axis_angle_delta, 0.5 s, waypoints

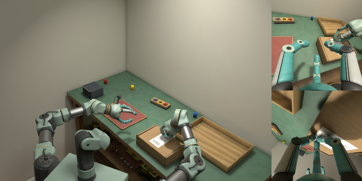R 694 -102 890, 31 39 -87, -88 46 -11, 5, tips 0 -12 147, 6 5 144, -11 6 146. L 687 116 969, 61 -69 -40, -32 -67 67, 49, tips 0 33 147, 28 -16 147, -28 -16 147. Base. Camera -615 -467 2016, 78 34 -52, 41 -91 2

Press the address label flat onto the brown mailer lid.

right position: -0.3 -0.2 2.4; rotation: 0.70 -0.71 0.04 0.5; gripper: 2.3; thumb: 0.0 -0.5 0.0; index: 1.9 0.6 0.5; middle: -0.4 0.2 0.0
left position: 0.1 0.0 -0.1; gripper: 4.9; thumb: 0.0 0.0 0.0; index: 0.0 0.0 0.0; middle: 0.0 0.0 0.0
base: 0.0 0.0 0.0
